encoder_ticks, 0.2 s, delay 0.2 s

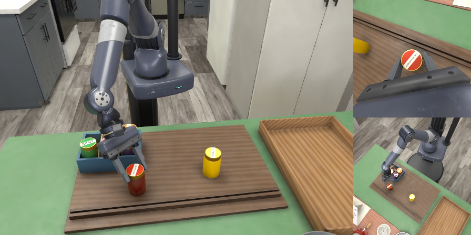R joints 33 55 78 52 39 83, 603 -225 92, 53 24 -81, 41 -91 0, 54. Torso joints 496. Base. Camera 1136 -314 662, -75 31 -58, 38 93 0
2426,2674,2934,2639,2487,2990,54,496,0,0,2048

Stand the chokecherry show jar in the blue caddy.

2427,2660,2936,2627,2495,3005,44,496,0,0,2048
